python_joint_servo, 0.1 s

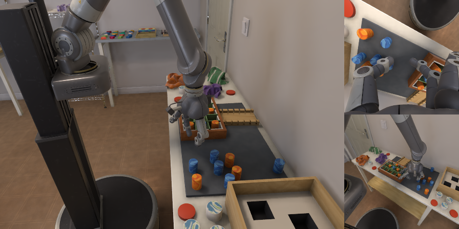R joints 26 36 -16 117 10 35 -165, 426 -306 945, 0 0 -100, -17 98 0, 41, tips 0 -33 176, 30 120 161, 0 31 178, -30 124 157. Torso joints 865. Camera 198 -930 1453, 20 82 -53, 97 -26 -4
arm.servo_j([0.456, 0.622, -0.282, 2.035, 0.180, 0.610, -2.882])
arm.gripper.move(0.041)
arm.move_thumb(0.000, -0.033, 0.176)
arm.move_index(0.030, 0.120, 0.161)
arm.move_middle(0.000, 0.031, 0.178)
arm.move_ring(-0.030, 0.124, 0.157)
torso.move(0.865)

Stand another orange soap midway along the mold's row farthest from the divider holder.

arm.servo_j([0.654, 0.646, -0.159, 1.957, 0.027, 0.639, -2.898])
arm.move_index(0.030, 0.123, 0.158)
arm.move_ring(-0.030, 0.124, 0.158)
